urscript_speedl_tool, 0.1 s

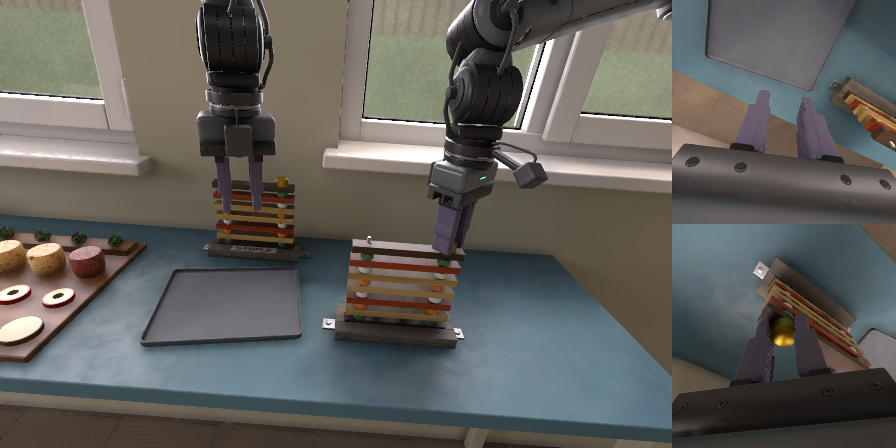R 186 247 458, 0 100 0, -73 0 -69, 24. L -125 206 469, 0 100 0, 96 0 28, 30. Base. Camera 429, 3 45 89, 100 -6 0

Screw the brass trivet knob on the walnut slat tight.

speedl(in_tool([0.000, 0.000, 0.000, 0.00, 0.00, 0.00]), a=5) # right
rq_move(152) # right
speedl(in_tool([0.000, 0.000, 0.000, 0.00, 0.00, 0.00]), a=5) # left
rq_move(172) # left
set_base([0.000, 0.000, 0.00])
